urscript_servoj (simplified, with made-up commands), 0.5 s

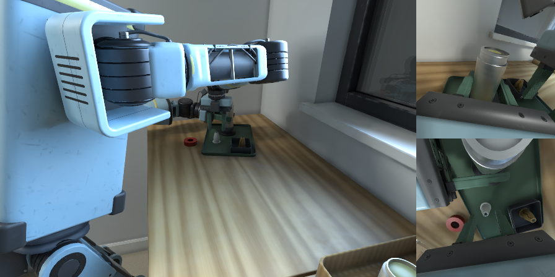R joints 106 25 -103 89 -91 77 -140, 508 -111 69, 1 0 -100, 41 -91 0, 43. L joints 60 0 -38 54 106 -43 97, 615 -107 79, 30 -95 -11, -95 -30 0, 47. Torso joints 476. Base. Camera -222 -613 421, 73 54 -41, 59 -80 -1
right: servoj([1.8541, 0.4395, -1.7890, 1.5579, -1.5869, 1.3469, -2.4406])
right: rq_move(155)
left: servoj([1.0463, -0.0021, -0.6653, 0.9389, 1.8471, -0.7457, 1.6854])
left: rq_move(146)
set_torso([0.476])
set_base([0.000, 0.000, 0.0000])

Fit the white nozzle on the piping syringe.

right: servoj([1.8180, 0.4307, -1.8034, 1.5389, -1.6161, 1.3159, -2.4424])
right: rq_move(164)
left: servoj([1.0488, -0.0016, -0.6689, 0.9378, 1.8430, -0.7449, 1.6919])
left: rq_move(168)
set_base([0.000, 0.000, -0.0001])
